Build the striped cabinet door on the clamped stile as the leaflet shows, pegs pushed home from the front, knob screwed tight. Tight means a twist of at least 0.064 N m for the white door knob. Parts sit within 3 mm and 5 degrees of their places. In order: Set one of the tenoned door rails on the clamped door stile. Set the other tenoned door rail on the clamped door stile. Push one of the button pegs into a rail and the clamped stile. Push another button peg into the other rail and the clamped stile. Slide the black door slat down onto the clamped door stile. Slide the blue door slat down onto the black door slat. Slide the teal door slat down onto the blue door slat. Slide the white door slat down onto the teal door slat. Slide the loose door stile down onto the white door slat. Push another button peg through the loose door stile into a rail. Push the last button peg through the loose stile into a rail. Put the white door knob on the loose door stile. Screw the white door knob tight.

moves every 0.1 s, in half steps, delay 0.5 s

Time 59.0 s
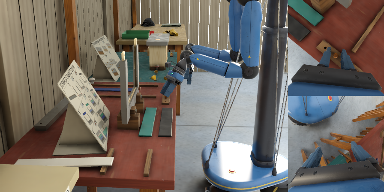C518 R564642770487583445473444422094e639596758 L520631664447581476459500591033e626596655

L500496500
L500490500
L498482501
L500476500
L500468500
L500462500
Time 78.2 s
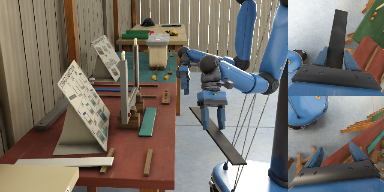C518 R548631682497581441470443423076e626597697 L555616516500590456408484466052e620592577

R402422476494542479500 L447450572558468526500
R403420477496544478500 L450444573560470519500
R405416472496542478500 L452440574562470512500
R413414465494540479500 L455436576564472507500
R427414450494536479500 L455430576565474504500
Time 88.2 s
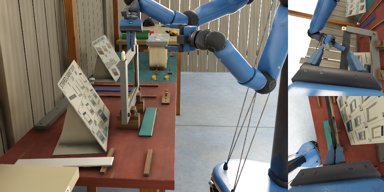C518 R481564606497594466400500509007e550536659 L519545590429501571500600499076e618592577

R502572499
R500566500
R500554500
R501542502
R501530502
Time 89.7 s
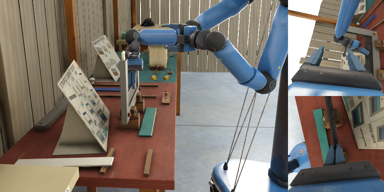C518 R481605606497594466400500509007e554546661 L519545590429501571500600499076e618592577

hold
hold
R500500500
hold
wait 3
R501492502
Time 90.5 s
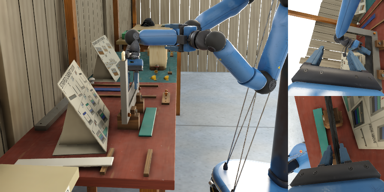C518 R481606606497594466400500509033e554546661 L519545590429501571500600499076e618592577

R501480504
R502464506
R502450506
R507450508503500501500 L499502504497502503500
R514462510503500503500 L498508511492504507500
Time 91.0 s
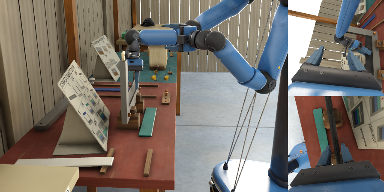C518 R481606606497594466400500509034e554546661 L519545590429501571500600499076e618592577

R524480508506498504500 L498514518486504514500
R534494511507500508500 L497518527479506518497
R549504523508502512500 L496526536470508523500
R560510536511502513500 L495532544462510531500
R560512555508502512500 L494540553458514536500
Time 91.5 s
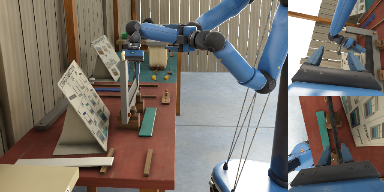C518 R482595608496594467400499509034e555549662 L519546591430501571498600497076e618592577

R558512573504500511500 L492544556453516542500
R545518590501498508500 L490548561449516546500
R529522600499494504500 L489548564447516547500
R515526601499488504500 L488550562449518546500
R504526600499484504500 L487550560447518547500
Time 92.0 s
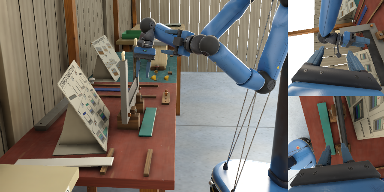C518 R494594614486596474401488510034e566565664 L517553600435505576474593472073e619592580

R497526592502480506500 L489548559447518549500
R497524586506476506500 L488548562449518548500
R498522577512472509500 L487550560449518548500
R498518571514472510500 L487550558447520549500
R496518567517472511500 L489548557447520549500
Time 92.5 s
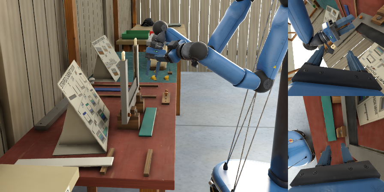C518 R503600640480594473402481504034e580581678 L515566617444515581434551445073e618592584

R496518565519472510500 L487548558449520548500
R495518563519472510500 L488550555449520546500
R493520564519472510500 L487550553447522547500
R493520564517474511500 L487548553447522547500
R493518564516474509500 L487546553449522546500
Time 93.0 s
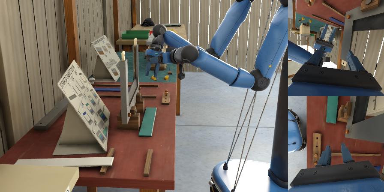C518 R503606662480595476406474478034e585585688 L511580634448530580415486450073e616592589

R495518563516474509500 L487546553449522546500
R495518563516474509500 L487546553449522546500
R496516561516474509500 L489544553448522544500
R498514560518474508500 L488544551448522544500
R499514562518474508500 L488544549448522544500
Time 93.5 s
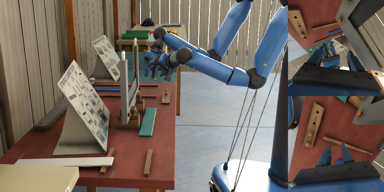C518 R502611680475596486418471450034e588588693 L508594649447544573427432488073e615591594

R498514560518476508500 L488542549448522544500
R498514554517478507500 L490538544452522543500
R497512550515480505500 L491534539456520537500
R498510541513482506500 L494526532464516530500
R499508532508486506500 L496518525472512523500
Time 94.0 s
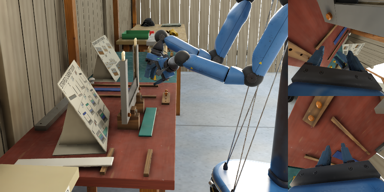C518 R501616697470595495437476427034e592589697 L504607664440552561466415539073e613591601

R499506522506492504500 L500512517482508515500
R500504513505496502500 L500506511491506510500
R500500506 L499504504495504504500
hold
hold
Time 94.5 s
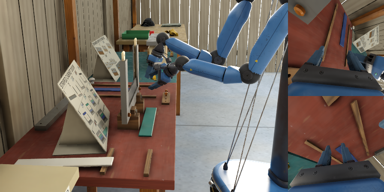C518 R500619710465594501454483413034e596591700 L502616675432552552505433574073e612589607

hold
hold
B500499500
B503494500
R500500500 B507485501
B512473501
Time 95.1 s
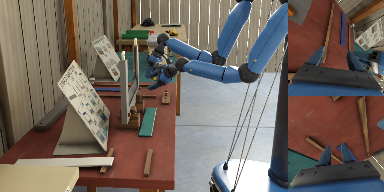C518 R500620713463593502457485411034e597591701 L502618677431552551512439578073e612589608

B516463501
B519455502
B522449502
B525444502
B526443503
B525443503
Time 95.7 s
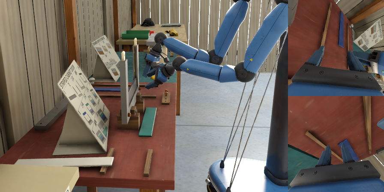C518 R495619720463593503457485411034e593591707 L497617684431551551512439578073e608589614

B525444502
B523447502
B520453502
B517461502
B513471501
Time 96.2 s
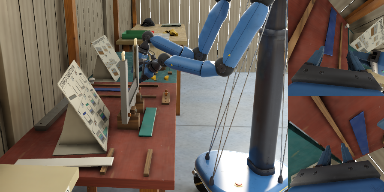C518 R477620746463593502458485411034e575591732 L479618710431552550511439578073e592589640

B508481501
hold
hold
hold
hold
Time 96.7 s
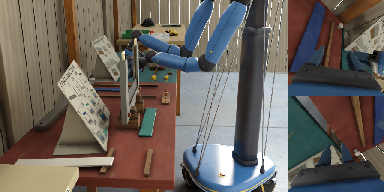C518 R461620769463593501458485410034e559591757 L463618733430552549510439579073e576589664

hold
hold
hold
hold
hold
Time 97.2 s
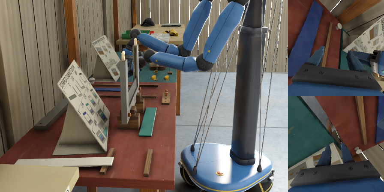C518 R459620771463593502458485410034e556591761 L462617735430552549510439578073e573589669

R502498499501498502500 L496500495496500499500
R501496497 L491502493489500500500
R503494497501496504500 L482502485483498500500
R504490494501492508500 L472504476475498501500
R507486489502488512500 L463504467464498500500
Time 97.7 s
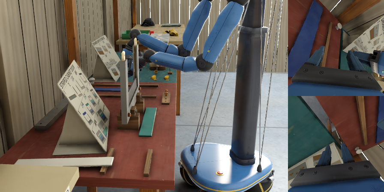C518 R459620771463593502458485410034e556591761 L461617735430552549510439578073e573589669

R509484488502486512500 L458504460456498501500
R509484488503486514500 L457502456453496500500
R510484488503486514500 L460502455453496498500
R509486488504488511500 L467500461459498498500
R506488494503490508500 L476500468470498498500
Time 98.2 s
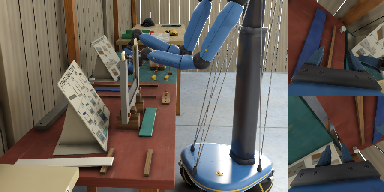C518 R460618770459591501464484408034e558592761 L456619731430559540510453588073e569587670

R504492494502494506500 L484500478480498499500
R503496497 L492498488487498498500
R501498497501498502500 L496498495
R500498500
hold
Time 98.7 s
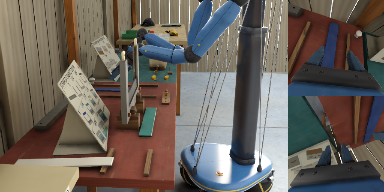C518 R462614767449586498477484404034e566594760 L445619720429570511508492599073e559579676

hold
L500508500
L498518501
L496532501498500501500
L494544500
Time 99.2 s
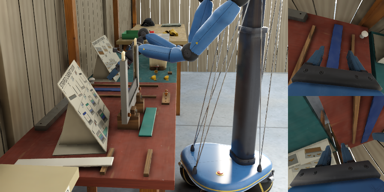C518 R463613766447584497480484403034e567594759 L443619717430571505506500600073e556577677

L494546502
L494540500
L496536501500502500500
L496532501
L498524501
L500516500
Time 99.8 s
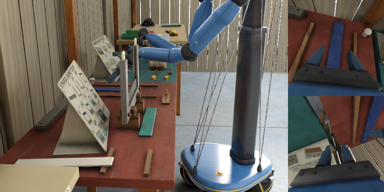C518 R463613766447585497480484403034e567594759 L443626718429571504507500600073e554576678

L500508500
hold
hold
L500498500500500500460
L500498500500500500460
